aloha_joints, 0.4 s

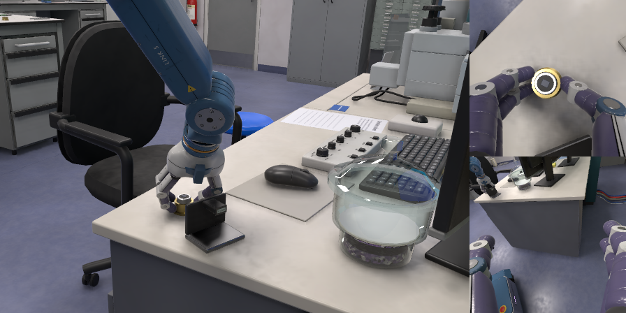R joints 122 45 75 49 -71 -34, 613 -329 218, 37 87 -34, 88 -44 -16, 126, tips 0 -75 146, 12 74 147, -12 74 147. L joints 109 44 68 111 38 10, 496 662 21, -6 47 -88, 100 -4 -9, 29, tips 0 23 147, 12 -24 147, -12 -24 147. Torso joints 687. Camera 354 -76 384, 28 90 -35, 96 -28 4
[1.911, 0.768, 1.187, 1.942, 0.664, 0.167, 0.23, 0.000, 0.023, 0.147, 0.012, -0.024, 0.147, -0.012, -0.024, 0.147, 2.134, 0.780, 1.300, 0.858, -1.238, -0.594, 1.00, 0.000, -0.075, 0.146, 0.012, 0.074, 0.147, -0.012, 0.074, 0.147, 0.687]

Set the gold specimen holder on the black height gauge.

[1.910, 0.768, 1.186, 1.941, 0.664, 0.168, 0.09, 0.000, 0.009, 0.141, 0.012, -0.013, 0.144, -0.012, -0.012, 0.144, 2.134, 0.779, 1.301, 0.859, -1.238, -0.595, 1.00, 0.000, -0.075, 0.146, 0.012, 0.074, 0.147, -0.012, 0.074, 0.147, 0.687]
